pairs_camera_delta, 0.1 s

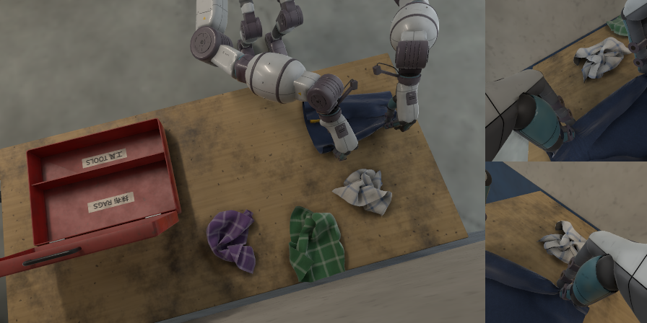R 327 -48 1214, 11 26 96, 41 87 -28, 0, tips 18 50 153, 31 63 155, 4 62 155. L 504 -130 1234, -4 34 94, -29 -90 31, 0, tips 21 -45 153, 31 -62 155, 5 -58 153. Base. Camera 2020, -4 -29 -96

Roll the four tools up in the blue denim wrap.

R: position x=-3 y=-11 z=-14 rotation rx=+1.4 ry=-0.3 rz=+1.6 thumb thumb_x=+7 thumb_y=+33 thumb_z=-15 index index_x=-2 index_y=-24 index_z=-11 middle middle_x=+3 middle_y=-12 middle_z=-7 | L: position x=-1 y=-5 z=-16 rotation rx=+2.1 ry=-0.2 rz=+1.0 thumb thumb_x=+4 thumb_y=-31 thumb_z=-13 index index_x=-3 index_y=+22 index_z=-10 middle middle_x=+2 middle_y=+6 middle_z=-4
